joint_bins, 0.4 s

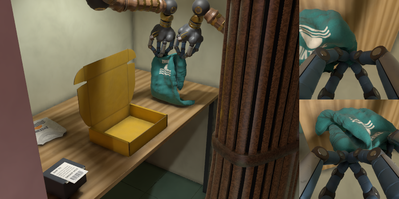R joints 68 14 -103 131 3 -107 58, 525 -54 285, 38 6 -92, 88 -33 34, 4, tips 0 -13 175, 8 -2 172, -1 11 174, -13 1 175. L joints 27 72 -106 104 50 -79 -23, 663 13 264, 31 2 -95, 29 95 12, 8, tips 0 14 175, 13 1 175, 0 -14 175, -13 1 175. Torso joints 594. Base. Camera -875 864 829, 80 -41 -43, -46 -89 -1

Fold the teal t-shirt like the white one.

86 117 175 140 114 117 117 0 128 128 128 128 128 128 128 128 128 128 128 128 131 139 135 142 128 118 131 0 128 128 128 128 128 127 128 128 128 128 128 128 128 128 128 128
